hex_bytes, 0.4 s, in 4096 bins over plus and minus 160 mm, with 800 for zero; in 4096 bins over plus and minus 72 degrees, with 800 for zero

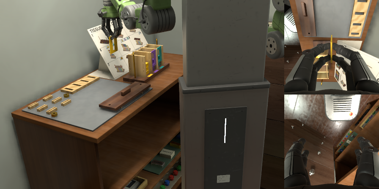R 369 523 1437, 0 100 0, -100 0 -2, 126, tips 18 -74 147, 18 74 147, -18 74 147, -18 -74 147. L -171 416 1647, -1 100 0, -85 0 53, 0, tips 19 6 146, 18 -8 146, -18 -7 147, -18 7 146. Base. Camera 672, -3 41 91, 100 7 0

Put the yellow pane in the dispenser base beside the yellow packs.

8017FB80080080080000080080080080080080080080080080080080044651475F800800800FFD800800800800800800800800800800800800800800800
